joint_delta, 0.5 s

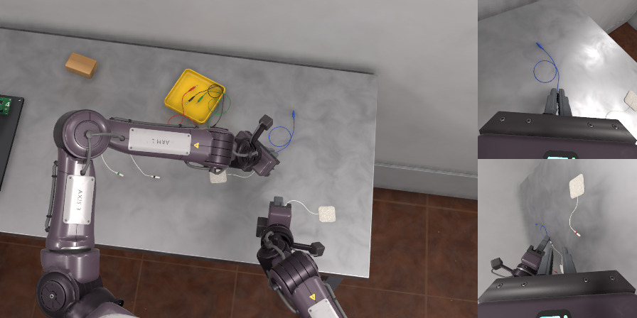R joints 92 23 -88 105 -49 -30 30, 544 118 93, 59 52 -62, -46 -41 -78, 16. L joints -55 138 40 99 -36 -5 -35, 645 237 29, 59 -8 -80, -2 -100 9, 3. Torso joints 560. Camera 62 -177 1634, 29 26 -92, 74 -67 4

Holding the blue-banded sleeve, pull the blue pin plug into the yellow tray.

R503493503494494502504500 L484445536454489645605497
